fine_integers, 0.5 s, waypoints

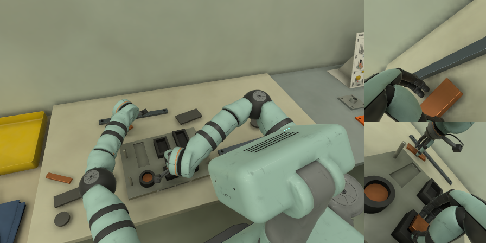R 451 37 910, 0 0 -100, 99 -17 0, 21, tips 13 23 104, 18 56 105, 3 57 105. L 744 135 876, 0 0 -100, -95 -33 0, 47, tips 13 -9 105, 18 -70 106, 3 -69 105. Base. Camera 76 205 1583, 60 -34 -72, -46 -89 3
45056,3708,90955,-24015,-20210,46,2120,1258,2277,10391,1831,5621,10502,325,5693,10489,74369,13547,87644,-25581,18228,34,4750,1283,-936,10457,1778,-6952,10551,323,-6940,10530,0,0,0

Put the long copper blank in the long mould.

45018,3653,90778,-24014,-20218,33,656,1374,3659,9987,1773,4683,10251,425,5092,10289,74356,13594,87034,-25594,18215,14,4789,1299,-911,10457,1776,-7018,10548,401,-6965,10528,4,-6,4
